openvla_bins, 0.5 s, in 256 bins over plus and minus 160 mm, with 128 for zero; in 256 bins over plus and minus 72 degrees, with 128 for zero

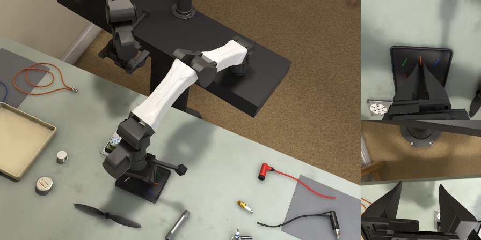R -152 -200 1474, -4 53 84, 83 49 -27, 75. L -81 179 1336, -2 57 82, -26 79 -55, 9. Camera 1225, 8 -56 -82

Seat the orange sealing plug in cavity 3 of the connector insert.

128 128 128 128 128 128 255 128 128 128 128 128 128 2
